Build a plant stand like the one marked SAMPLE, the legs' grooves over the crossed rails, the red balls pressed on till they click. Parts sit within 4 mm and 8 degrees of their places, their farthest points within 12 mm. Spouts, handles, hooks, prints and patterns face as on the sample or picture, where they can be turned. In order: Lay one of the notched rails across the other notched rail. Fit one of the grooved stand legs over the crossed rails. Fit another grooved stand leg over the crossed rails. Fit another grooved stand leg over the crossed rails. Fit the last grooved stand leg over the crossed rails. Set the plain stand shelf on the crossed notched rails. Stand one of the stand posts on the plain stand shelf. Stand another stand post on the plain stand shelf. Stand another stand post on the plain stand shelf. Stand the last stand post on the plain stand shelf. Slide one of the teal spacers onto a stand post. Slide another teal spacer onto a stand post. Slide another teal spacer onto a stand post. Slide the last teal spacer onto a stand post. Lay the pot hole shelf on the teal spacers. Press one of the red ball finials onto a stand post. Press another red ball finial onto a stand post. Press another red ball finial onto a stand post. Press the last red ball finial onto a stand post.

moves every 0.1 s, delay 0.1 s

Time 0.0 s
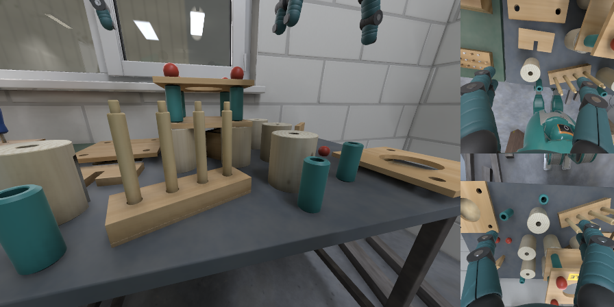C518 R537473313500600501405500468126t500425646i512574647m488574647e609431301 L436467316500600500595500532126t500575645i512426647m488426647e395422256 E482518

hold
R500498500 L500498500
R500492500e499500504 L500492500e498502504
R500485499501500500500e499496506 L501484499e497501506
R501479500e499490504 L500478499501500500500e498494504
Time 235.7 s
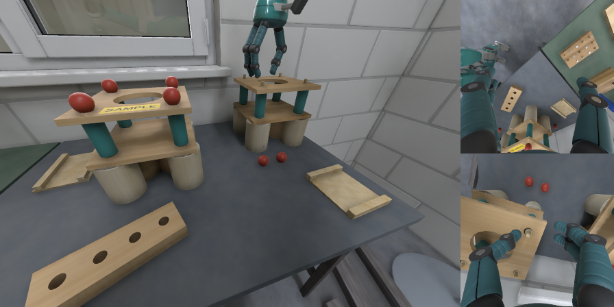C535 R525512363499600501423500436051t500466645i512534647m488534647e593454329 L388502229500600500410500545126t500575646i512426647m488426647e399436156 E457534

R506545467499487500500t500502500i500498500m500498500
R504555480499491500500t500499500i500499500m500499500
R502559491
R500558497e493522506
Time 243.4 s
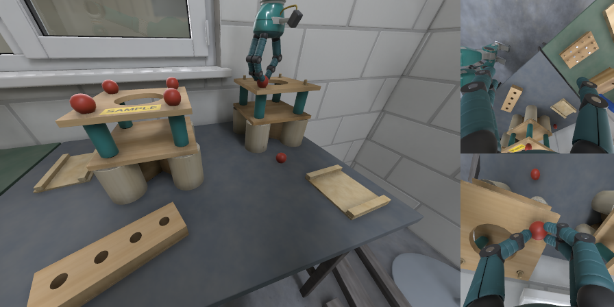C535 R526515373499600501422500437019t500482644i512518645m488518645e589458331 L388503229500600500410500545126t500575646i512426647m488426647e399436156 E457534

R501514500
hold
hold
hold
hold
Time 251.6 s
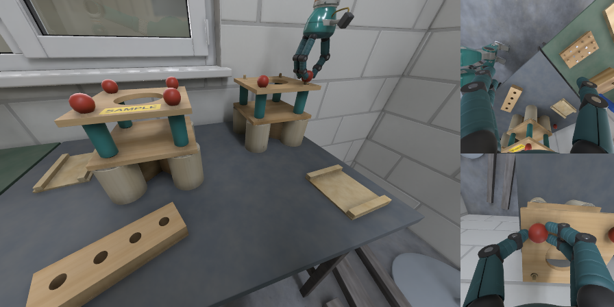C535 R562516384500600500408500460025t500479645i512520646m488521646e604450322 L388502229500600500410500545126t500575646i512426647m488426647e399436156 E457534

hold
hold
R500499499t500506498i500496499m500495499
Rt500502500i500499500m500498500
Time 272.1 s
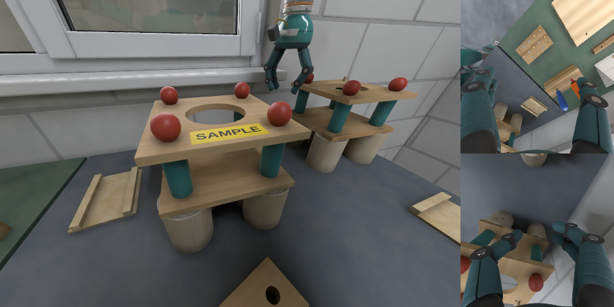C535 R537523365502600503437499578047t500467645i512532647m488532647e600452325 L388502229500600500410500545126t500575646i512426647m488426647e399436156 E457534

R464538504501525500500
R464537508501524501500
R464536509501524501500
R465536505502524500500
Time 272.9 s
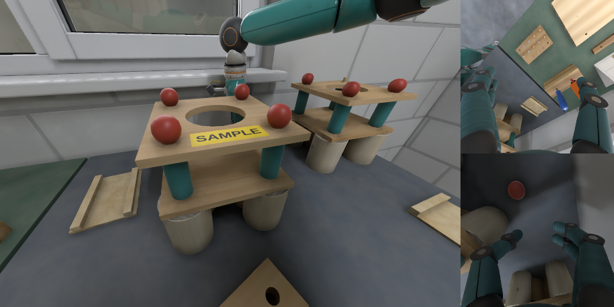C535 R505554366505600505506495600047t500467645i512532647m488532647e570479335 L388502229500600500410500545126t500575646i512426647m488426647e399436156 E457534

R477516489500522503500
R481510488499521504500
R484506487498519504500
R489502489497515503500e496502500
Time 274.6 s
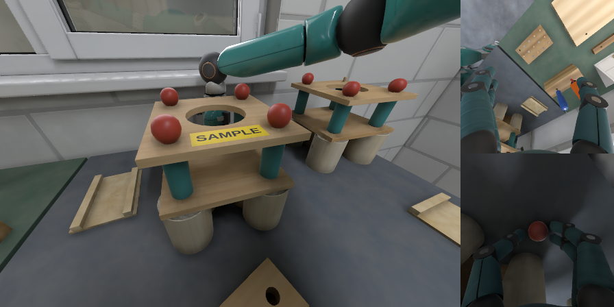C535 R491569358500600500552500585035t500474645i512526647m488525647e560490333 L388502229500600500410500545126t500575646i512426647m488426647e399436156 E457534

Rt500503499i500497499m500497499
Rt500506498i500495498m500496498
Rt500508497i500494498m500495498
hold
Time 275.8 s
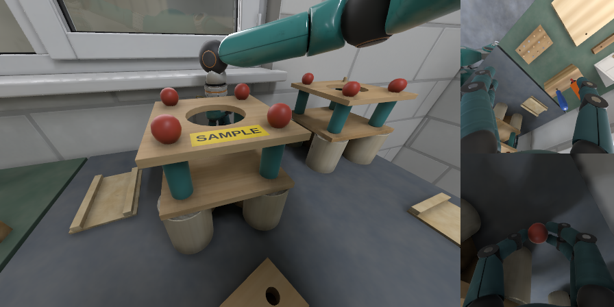C535 R493562361501600504534496594025t500478645i512521646m488520646e561487334 L388502229500600500410500545126t500575646i512426647m488426647e399436156 E457534

R521479511502481499500
R527476510501483499500e526478501
R533474508500486500500
R537470506500488500500
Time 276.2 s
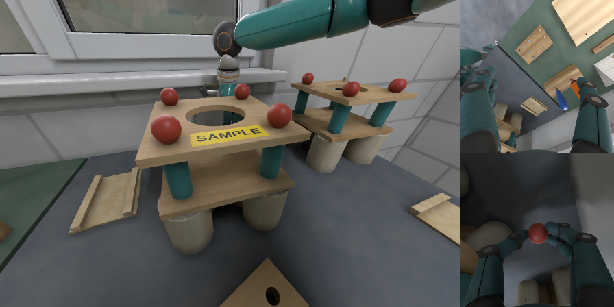C535 R503553366501600507506493600025t500478645i512521646m488520646e569480335 L388502229500600500410500545126t500575646i512426647m488426647e399436156 E457534

R540469502500490500500
R541467500500492500500
R541466497500494500500
R540465496500495500500
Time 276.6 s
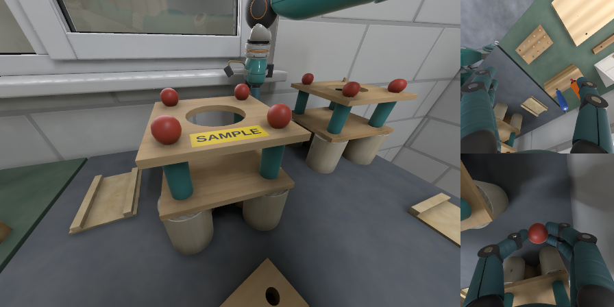C535 R520539367499600508492492599025t500478645i512521646m488520646e586468332 L388502229500600500410500545126t500575646i512426647m488426647e399436156 E457534

R540466495500495500500
R540466495500495500500
R541466495500495500500
R541467498500495500500
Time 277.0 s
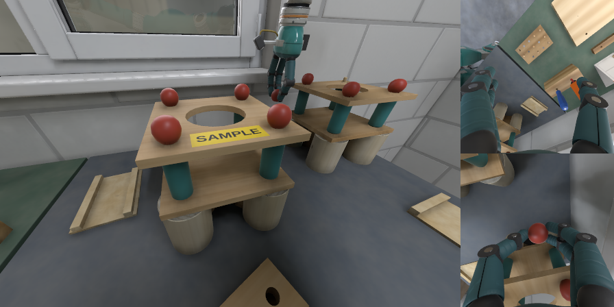C535 R538524365498600508485491599025t500478645i512521646m488520646e601453324 L388502229500600500410500545126t500575646i512426647m488426647e399436156 E457534

R543469501499496500500
R545473506499497500500
R546477512499497500500
R546484518498498499500
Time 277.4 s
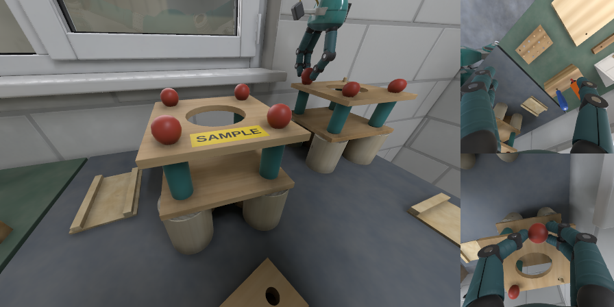C535 R557511366497600508479492598025t500478645i512521646m488520646e611439312 L388502229500600500410500545126t500575646i512426647m488426647e399436156 E457534

R546490523
R546494528498500499500
R544498529497500499500
R544501531497500499500
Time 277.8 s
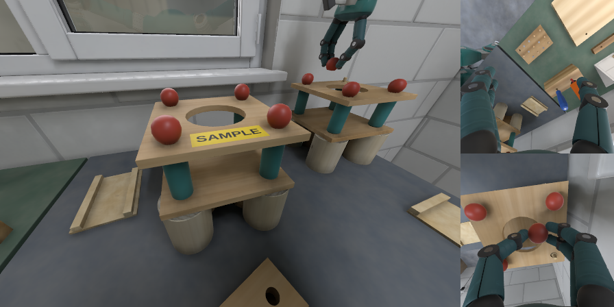C535 R577507377498600504478495598025t500478645i512521646m488520646e613435309 L388502229500600500410500545126t500575646i512426647m488426647e399436156 E457534

R543502531498500498500
R537502528498499498500
R530502523
R521504515499500499500
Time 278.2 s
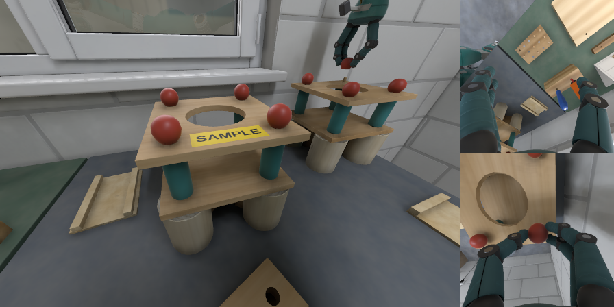C535 R594508389500600500477500597025t500478645i512521646m488520646e610442315 L388502229500600500410500545126t500575646i512426647m488426647e399436156 E457534

R512506508
R505504504
hold
R500500500
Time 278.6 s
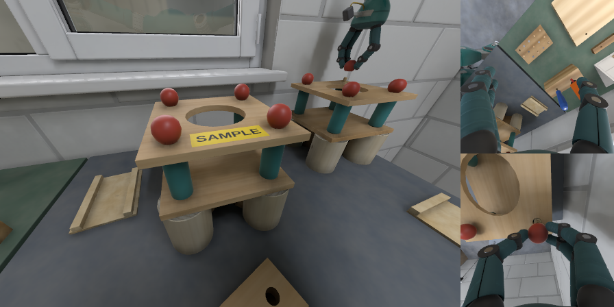C535 R599510393500600499477501597025t500478645i512521646m488520646e608447319 L388502229500600500410500545126t500575646i512426647m488426647e399436156 E457534

hold
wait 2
R500504500
R499509499
R499512499
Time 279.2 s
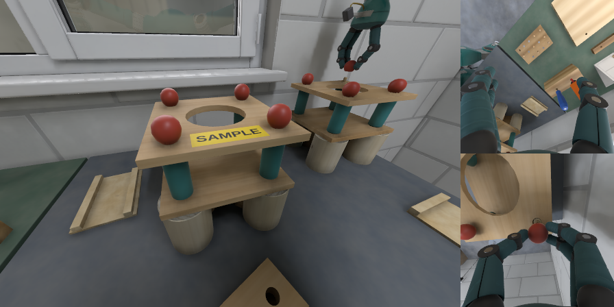C535 R599510393501600500478501597025t500478645i512521646m488520646e608447318 L388502229500600500410500545126t500575646i512426647m488426647e399436156 E457534

R500512499
R500511500
R500510500
hold
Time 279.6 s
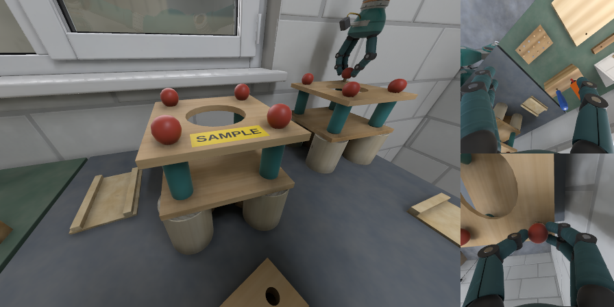C535 R598515392501600500478501597025t500478645i512521646m488520646e608448319 L388502229500600500410500545126t500575646i512426647m488426647e399436156 E457534

hold
R500500500
hold
Rt500506498i500496499m500496499
Rt500502500i500499500m500499500
R500499500t500499500i500501500m500501500
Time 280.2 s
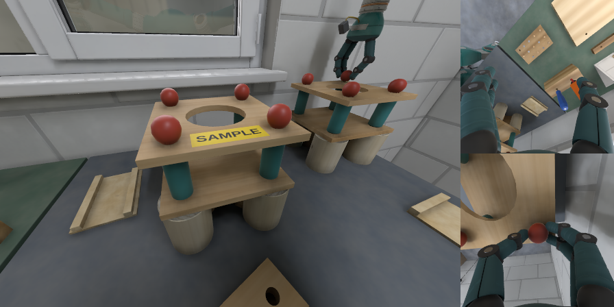C535 R598517392500600500478500597025t500478645i512521646m488520646e608448319 L388502229500600500410500545126t500575646i512426647m488426647e399436156 E457534

Rt500498500i500502500m500502500
Rt500497500i500503500m500503500
Rt500496500i500504500m500504500
R500499500t500494500i500506500m500507500
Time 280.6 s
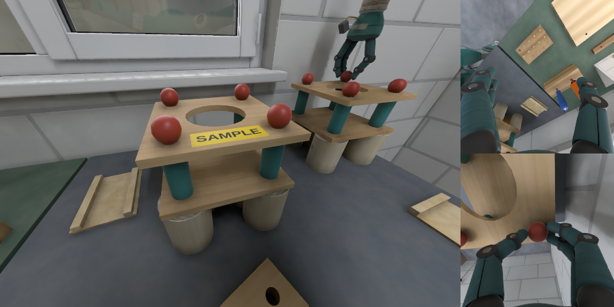C535 R598517392501600500478501597031t500475645i512524646m488523646e608448319 L388502229500600500410500545126t500575646i512426647m488426647e399436156 E457534

R500497500t500495500i500505500
R500494501t500505500i500496500m500495500
R500495501t500511500i500489500m500489500
Rt500509498i500493499m500493499
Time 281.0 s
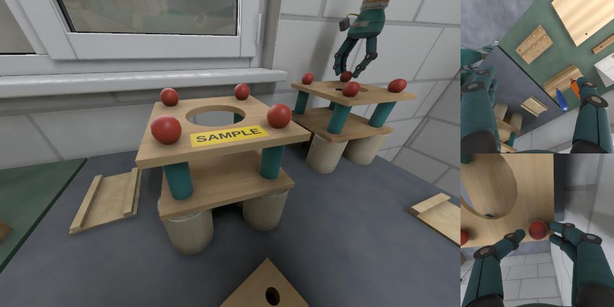C535 R598515393500600500478500597035t500474645i512526646m488525646e608448319 L388502229500600500410500545126t500575646i512426647m488426647e399436156 E457534

Rt500502500i500498500m500498500
Rt500504499i500497499m500497499
R500503500t500505499i500496499m500496499
R500507500
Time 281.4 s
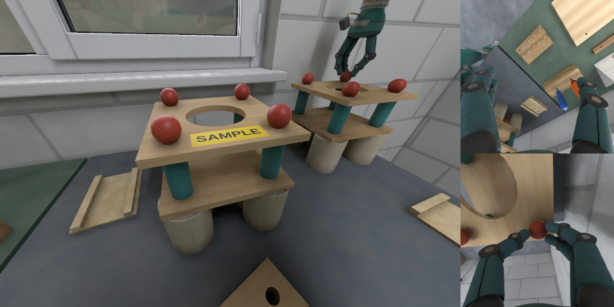C535 R598515393500600500478500597022t500480645i512520646m488519646e608448319 L388502229500600500410500545126t500575646i512426647m488426647e399436156 E457534

R500508500
R500510500500500500500m500498500
R500510500
R500510500m500497500
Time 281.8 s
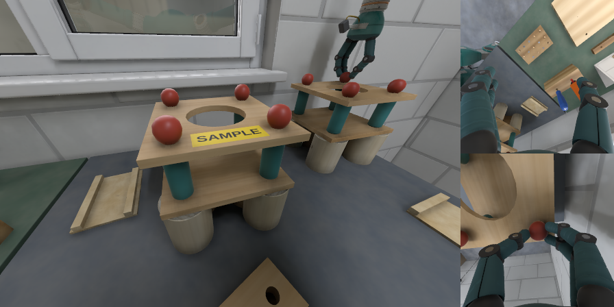C535 R598517393500600500478500598023t500480645i512520646m488520646e608448319 L388502229500600500410500545126t500575646i512426647m488426647e399436156 E457534

Rt500506498i500495499m500495499
Rt500508498
hold
Rt500509497i500493499m500493498
hold
Rt500511497i500492499m500492498
R500505500 L501499502
R500504500t500513496i500491498m500490497 L502497505
R500502501t500510497i500493498m500493498 L504495510
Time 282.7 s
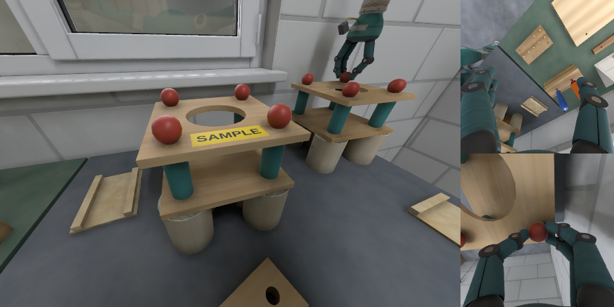C535 R598517393500600501478500598023t500480645i512520646m488520646e608448319 L388502229500600500410500545126t500575646i512426647m488426647e399436156 E457534

R500501501t500503499i500497499m500497499 L506492516
R500500500t500499500i500501500m500501500 L507490520t500496500i500505500m500504500
Rt500498500i500502500m500502500 L506491517t500488500i500512500m500512500
Rt500497500i500504500m500504500 L504493512t500488500
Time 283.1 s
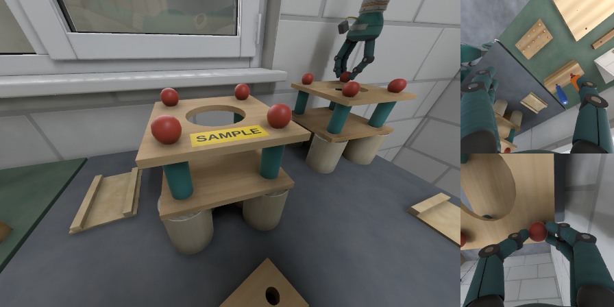C535 R598517392500600500478500597025t500479645i512521646m488520646e608448319 L390499235500600500410500545126t500574646i512427647m488427647e398435161 E457534

Rt500496500i500504500m500504500 L502497506t500490499i500510499m500510499
R500500500t500490500i500510500m500510500 L501499502t500493499i500510499m500510499
R500495500i500508500 Lt500495500i500511500m500511500
R500489500 Lt500495500i500512500m500511500
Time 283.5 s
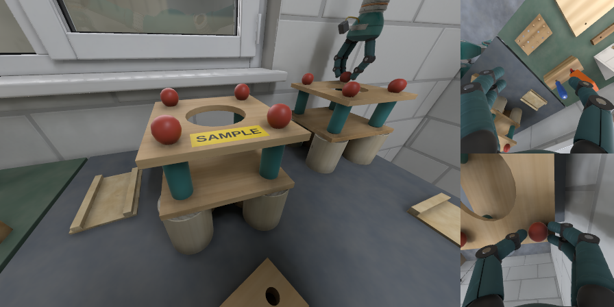C535 R598517392500600500478500597035t500473645i512526646m488526646e608448319 L391497238500600500410500544101t500560645i512442647m488442647e398434164 E457534

R500482499 Lt500494500i500512500m500512500
R497476498 Lt500492500i500505500m500504500
R491472496501500500500 Lt500492500i500505500m500505500
R486472492t500496500i500504500m500504500 Lt500491500
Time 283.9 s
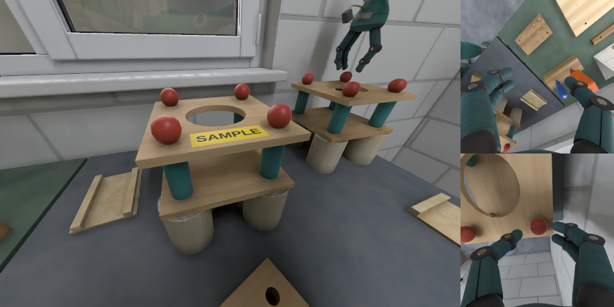C535 R598509392500600500478500597047t500467645i512532646m488532646e608446318 L391497238500600500410500545082t500553645i512455647m488454647e398434164 E457534

R484472491t500489500i500511500m500511500 Lt500499501i500505500m500505500
R485475492 Lt500486499i500515498m500516498
R489482494 Lt500498500i500499500m500501500
R493488496 Lt500496499i500501500m500501500
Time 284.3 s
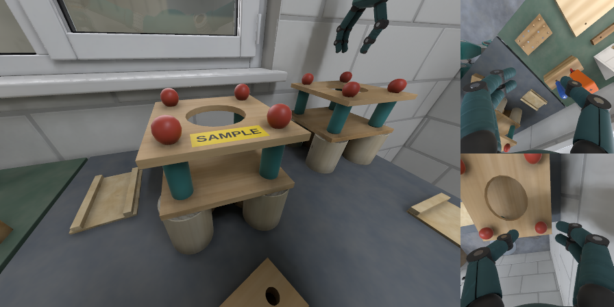C535 R592498389500600501478499597064t500459645i512540646m488540647e609442315 L391497238500600500410500544068t500545646i512461646m488460646e398434164 E457534

R496494498 Lt500504500i500493501m500493501
Lt500502500
hold
hold
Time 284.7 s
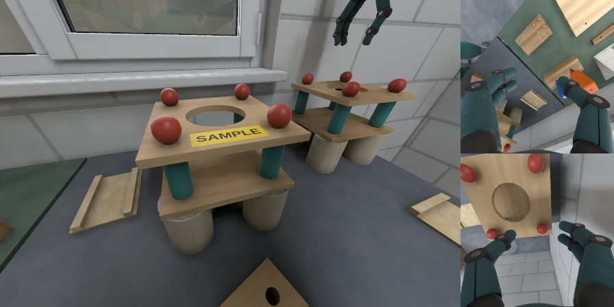C535 R590494388500600501478499597069t500456645i512542646m488542646e609441315 L391497238500600500410500545067t500543645i512459647m488459647e398434164 E457534

hold
hold
hold
hold
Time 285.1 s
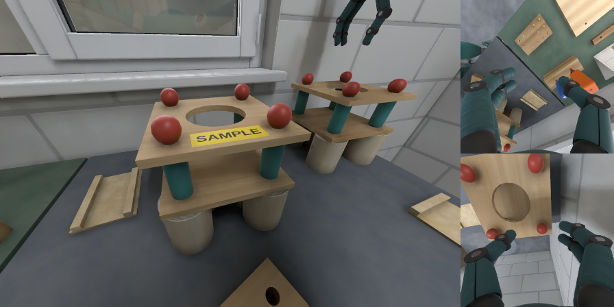C535 R590494388500600501478499597069t500456645i512542646m488542646e609441315 L391497238500600500410500545069t500544645i512458647m488458647e398434164 E457534

hold
hold
hold
hold
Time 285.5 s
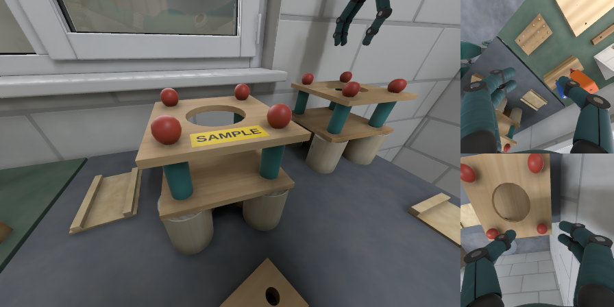C535 R590494388500600501478499597069t500456645i512542646m488542646e609441315 L391497238500600500410500545069t500544645i512458647m488458647e398434164 E457534

done
